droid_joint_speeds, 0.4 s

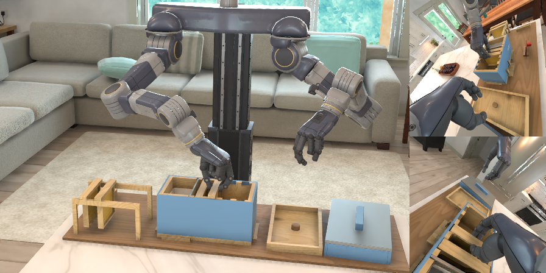R joints 11 68 -70 60 90 -70 -51, 538 49 149, 0 0 -100, -1 100 0, 15, tips 15 31 124, 24 62 126, 7 61 125, -10 42 56, -22 42 51. L joints 76 59 -65 102 80 -85 -29, 449 297 214, 0 0 -100, -71 70 0, 32, tips 15 -23 124, 24 -70 125, 7 -71 125, -10 -40 66, -22 -39 60. Torso joints 734. Base. Camera 2057 288 792, -94 -17 -31, -18 98 1

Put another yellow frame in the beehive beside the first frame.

[0.01, -0.02, -0.01, 0.04, -0.02, 0.01, 0.02, 0.99, 0.000, 0.000, 0.000, 0.000, 0.000, 0.000, 0.000, 0.000, 0.000, 0.000, 0.000, 0.000, 0.000, 0.000, 0.000, 0.00, 0.00, 0.00, 0.00, 0.00, 0.00, 0.00, 0.66, 0.000, 0.000, 0.000, 0.000, 0.000, 0.000, 0.000, 0.000, 0.000, 0.000, 0.000, 0.000, 0.000, 0.000, 0.000, 0.000, 0.000, 0.000, 0.000]
